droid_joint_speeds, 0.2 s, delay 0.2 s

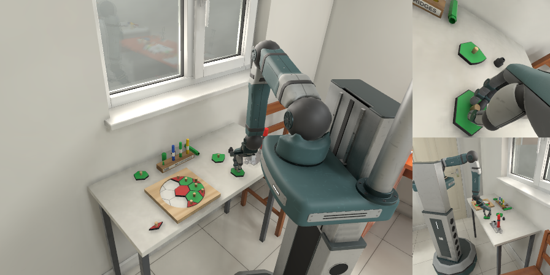R joints 87 71 115 -38 1, 100 -432 28, 1 8 -100, 4 -100 -8, 9, tips 15 33 124, 24 56 126, 7 58 125. Torso joints 791. Base. Camera 418 620 859, -13 -84 -52, -99 12 4

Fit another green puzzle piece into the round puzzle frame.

[0.00, 0.00, 0.00, 0.00, 0.00, 1.00, 0.000, 0.001, -0.006, 0.000, 0.000, 0.000, 0.000, 0.009, -0.005, 0.000, 0.000, 0.000, 0.00]
